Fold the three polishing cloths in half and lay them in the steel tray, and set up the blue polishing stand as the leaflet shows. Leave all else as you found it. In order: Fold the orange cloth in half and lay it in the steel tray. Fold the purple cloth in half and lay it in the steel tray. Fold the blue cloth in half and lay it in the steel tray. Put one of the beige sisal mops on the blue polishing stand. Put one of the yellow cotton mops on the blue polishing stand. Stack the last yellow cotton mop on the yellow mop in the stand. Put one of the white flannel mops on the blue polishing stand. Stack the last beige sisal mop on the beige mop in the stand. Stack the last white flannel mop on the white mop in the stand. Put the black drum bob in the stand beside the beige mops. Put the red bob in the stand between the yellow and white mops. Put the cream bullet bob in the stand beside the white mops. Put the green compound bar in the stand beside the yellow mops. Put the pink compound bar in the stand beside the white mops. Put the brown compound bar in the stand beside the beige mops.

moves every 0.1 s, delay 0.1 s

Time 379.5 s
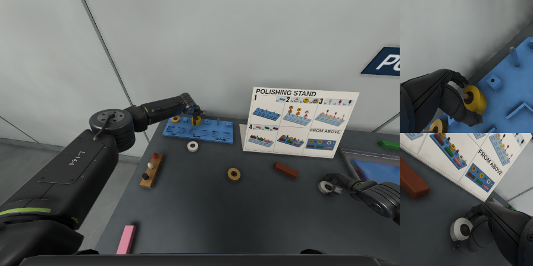C548 R625638298500600500544500590044t513511605i520567605m505568605r492533552l483533547e621567206 L491629390503600503481503402068t513501604i520421605m506420605r492465552l482467547e439567308 E500548

Rt500513498i499493499m499492499r500500498
Rt500511499i499495500m499494499r500500498l500501498 Lr500501501l500500501
Rt500509499i499496499m500495499r500501498
Rt500508500i500497500
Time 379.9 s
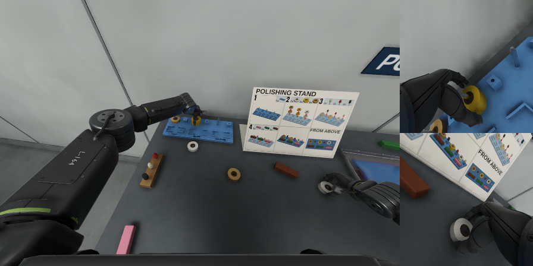C548 R625638298500600500544500590044t513510604i520566605m505567605r492533550l482533545e621567206 L491629390503600503481503402068t513501604i520421605m506420605r492466554l482468550e439567308 E500548

Rm500496500l500501499 Lr500500501
Rt500509499r500501499
Rt501512499i500495500m500494499
Rt501514498i499494499m500493498l500501499 L499494499
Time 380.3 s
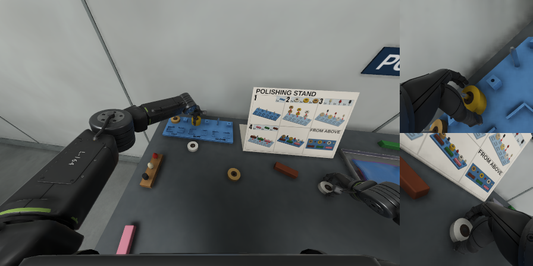C548 R625638298500600500544500590046t513509605i520567605m505567606r492534548l482534543e621567206 L491629390503600503481503402068t513501604i520421605m506420605r492466555l482468550e439567308 E500548

Rr499501499 L499484499
Rt500512499 L500470495
Rt500511499i500495500m500494499 L502459489e486474502
Rr500501500 L507459477499502500500
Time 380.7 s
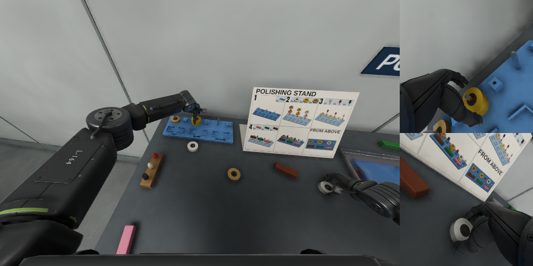C548 R625638298500600500544500590045t513509604i519567605m505567605r491535547l482535543e621567206 L491625390503600503481503402068t513501604i520421605m506420605r492466555l482468550e438565308 E500548

Rt500510499 L511470463499505501500
L515483452498507501500
Rt500509499i500496499m500495499 L517491446498508502500
L518495444498508501500e484490497
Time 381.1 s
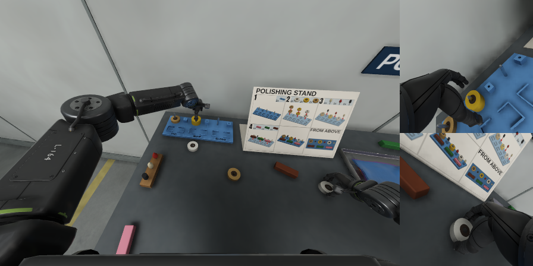C548 R625638298500600500544500590045t513509604i520567606m505567605r491536547l482535543e621567206 L495614380502600503477503403068t513501604i520421605m506420605r492466555l482468550e430557308 E500548

L518497443498508501500e490489498
L519499444498507501500e495492499
Rt500511499m500494499 L521500444498507502500
Rt500512499i499495500 L523502446499507501500
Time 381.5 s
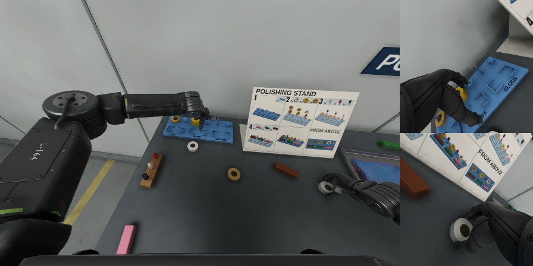C548 R625638298500600500544500590045t513509604i520567605m505567605r491536547l482535543e621567206 L502613361501600501468502405068t513501604i520421605m506420605r492466555l482468550e426553307 E500548

L527504448499507501500
L529506449499507500500
L531507450499507500500e521503504
L531507451499507500500e524503504
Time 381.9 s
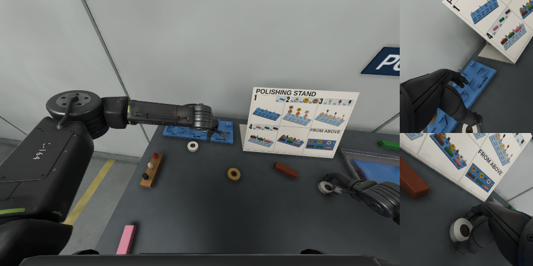C548 R625638298500600500544500590045t513509604i520567605m505567605r491536547l482535543e621567206 L511614343500600501461501408068t513501604i520421605m506420605r492466555l482468550e428554308 E500548

Rt501511500 L532508451499507500500e528504504
L532509452500507500500
L531510452500507500500
L528514456500506500500
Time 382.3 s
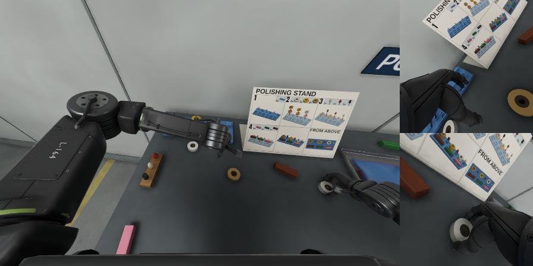C548 R625638298500600500544500590045t513509605i520567605m505567605r491536547l482535543e621567206 L522617327500600500453500412068t513501604i520421605m506420605r492466555l482468550e437555309 E500548

Rt501513499 L524521464
Rt501515498i499494499m500492498 L518525473
Rt501518497i499492499m500491498 L512524483e518515498
Rt501516497m500492498 L506518489
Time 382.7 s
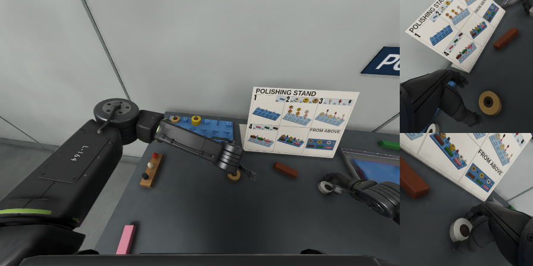C548 R625638298500600500544500590045t513509605i520567605m505567605r491536547l482535543e621567207 L531623314499600500449500414068t513501604i520421605m506420605r492466555l482468550e447561309 E500548

Rt500514498i500493499 L502510494
Rt500511499i500494500m500493499
Rt500509499i500496499m500494499
Rt500508499m500495499
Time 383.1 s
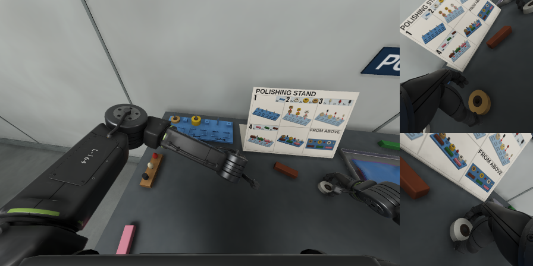C548 R625638298500600500544500590044t513510604i520566605m506567605r491536547l482535543e621567207 L533628311500600500449500414068t513501604i520421605m506420605r492466555l482468550e449564309 E500548

Rt500507499i499497499m500496499
Rt500507500i499497500l500500501 L499501500
Rt500510499 L499505500
Rt500512499i500495500m500494499 L499509499
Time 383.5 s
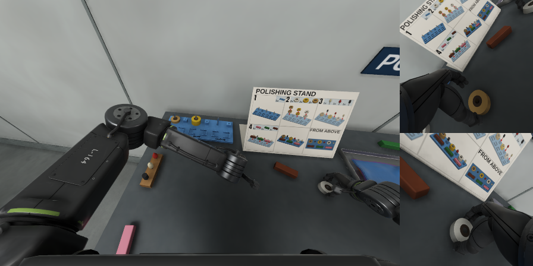C548 R625638298500600500544500590046t513508604i520567605m506567605r491536547l482535543e621567207 L533628311500600500449500414068t513501604i520421605m506420605r492466555l482468550e449564309 E500548

Rt500514499i500494500 L499514499
Rm500493499 L499517499
Rt500513499l500500499 L499518499
Rt501511499i499495499 L499516499
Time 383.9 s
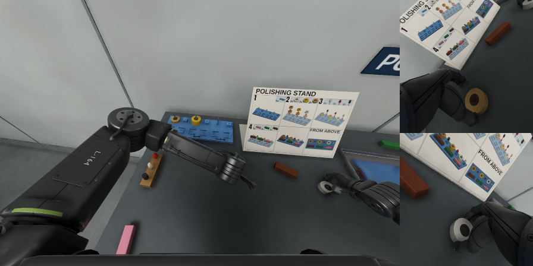C548 R625638298500600500544500590045t513509604i520567605m506567605r491536547l481535543e621567207 L533633312500600500449500414068t513501604i520421605m506420605r492466555l482468550e450567308 E500548

Rt501510499m500494498 L500512498
Rt501509500i499496500m500495499 L499508499
hold
Rt500510499 L499501499
